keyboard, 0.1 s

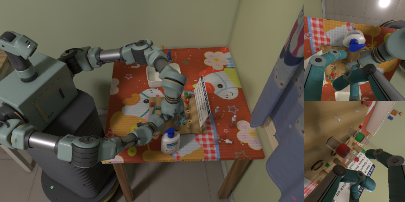R 35 1018 749, 45 41 79, 20 -91 35, 48, tips 0 29 103, 29 17 147, -30 16 147. L 58 852 590, 0 100 0, -79 0 -62, 38, tips 0 -29 102, 23 -13 147, -23 -13 147. Base. Camera 1102, -2 77 64, 100 3 0

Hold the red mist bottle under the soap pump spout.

R> f5 L> x1 thumb 0 4 10 index -2 1 0 middle 2 1 -1
